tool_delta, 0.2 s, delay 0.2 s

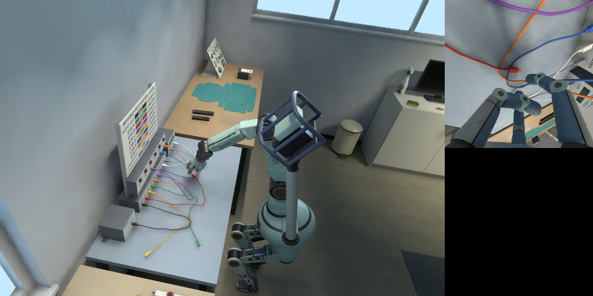R -51 1165 1280, -22 91 36, -48 -42 77, 32, tips 0 27 108, 20 11 147, -20 11 147. Base. Camera 1236, 6 61 79, 100 -10 0

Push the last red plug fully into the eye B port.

R498497514499500501500t500500500i500500500m501500500
